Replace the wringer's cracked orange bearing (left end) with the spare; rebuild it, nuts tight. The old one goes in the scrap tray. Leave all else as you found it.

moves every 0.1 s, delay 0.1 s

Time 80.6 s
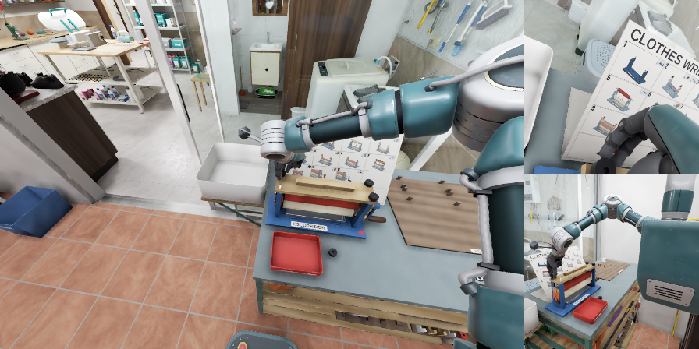C546 R519606359499600501568500573027t514523625i523565625m506566625r490543556l478542551e566525303

R500501498499555499500t500501499i500502500m501502500r500499502l500500502
R499500498499555500500t500501500i500503501r500498506l501498505e462516513
R498500499499555500500r500499504l500499503
R498499499499541500500m500501500l501498505
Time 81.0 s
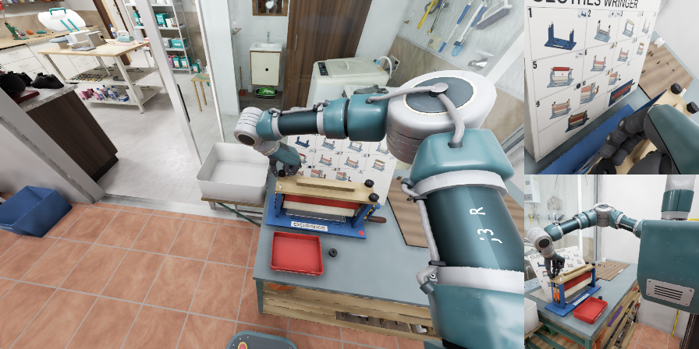C546 R519607358500600501600500503028t515524624i523568625m506567625r490541560l478541554e552533308

R498500499499520500500t500501500r500498504l500499504
Rl501499503
R500500498l500500502
Rt500501500i500498500r500501502
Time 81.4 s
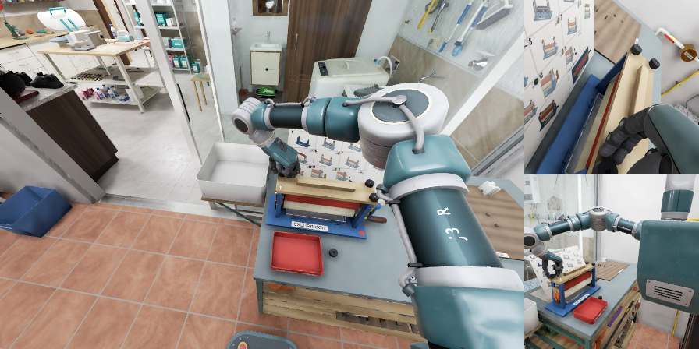C546 R518607358500600501597500476029t515525624i523568626m506568625r490539564l478539558e549536309

Rt500505500i500494500m500496501r500501502
R499500499500499500500l501500501
R499500499500498500500t500501500i500494500m500495500
R499500499500497500500i500494500m500494500
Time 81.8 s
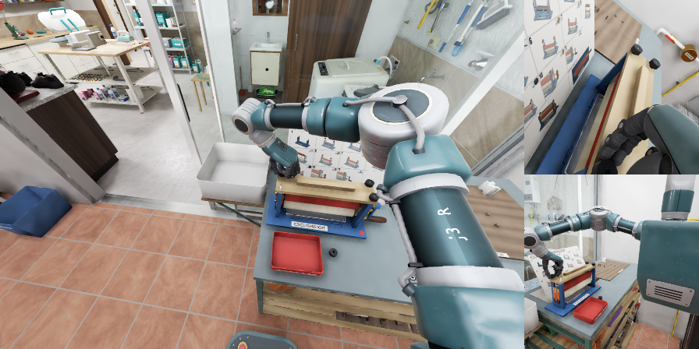C546 R519607358500600501597500477022t515527625i523563626m506565626r490540566l479539560e550536309

R500500499500495500500i500498500m500494500e499496499
R499500499500491500500i500499499m500495500
R498500499500483500500t501503499i500496499m500499499
R499500499501474500500t501508498i500493498m500498498r500500499l500500499
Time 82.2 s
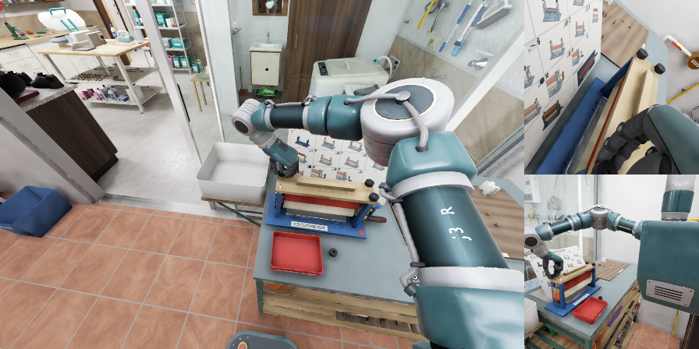C546 R519607358500600500599500487021t515525625i524562626m506560626r490540566l479539560e551533308

R499499499501463500500t501512497i499491498m500495497r500500497l500500497
R499499499501453500500t501514496i498490497m500494497e525484491
R498499499500448500500t501514497r500500497e537492489
R498498499501446500500r500500497l501500498
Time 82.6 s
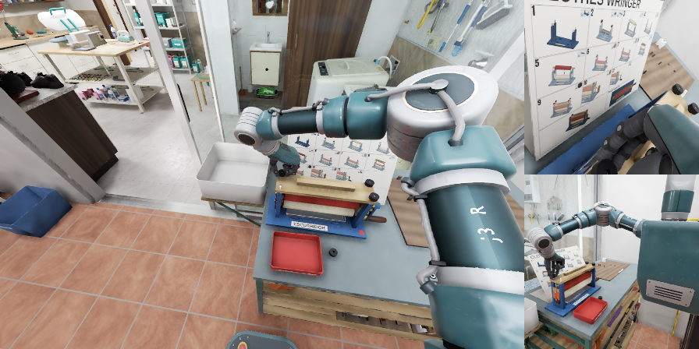C546 R519607358500600500591500542017t515528624i524561626m506559625r490540564l479539557e562528304

R498498499501446500500m499495498l501501498
R498498498501446500500r500500497l501501498
R498498498501446500500r500500497l500500498e544503479
R498498498501446500500
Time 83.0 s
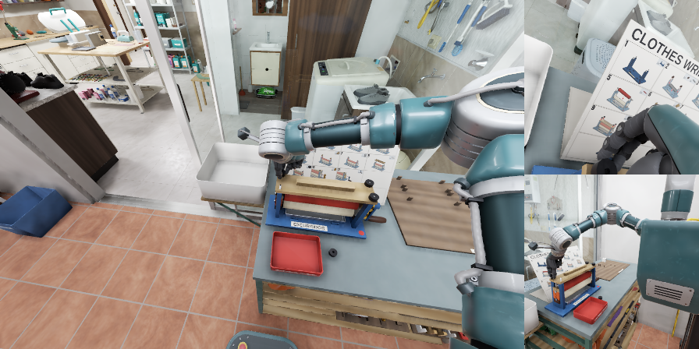C546 R518607358500600500535500594017t515529624i524562626m506560625r490540561l479540555e580528297

R499498498501449500500t500512497i498489496r500501497l500500498e535506480
R499498498500455501500
R499498497500459501500
R499498498500463501500t500510497i498487496m500493497r499501499l500501498
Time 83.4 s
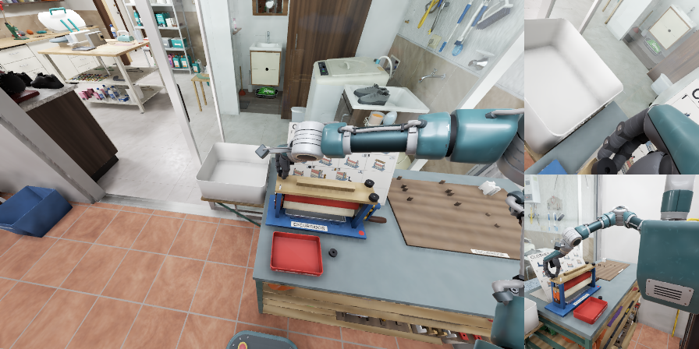C546 R518607358501600500467500594017t515529624i524562626m506560625r491541558l479540553e591531290

R500497498501466501500
R500497498501468501500
R500497498500467501500r500501499l500501499
R500498499499465500500
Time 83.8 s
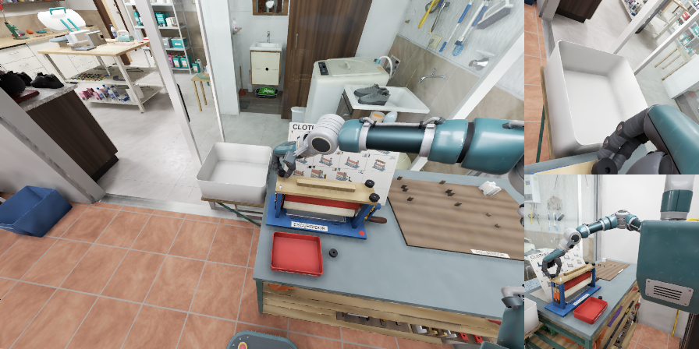C546 R518607358500600501426499567017t514530624i524562626m506561626r490542557l478541551e596538289

R500498498499463500500
R501498498500458500500
R501498498500452500500e477528520
R501498498499448500500
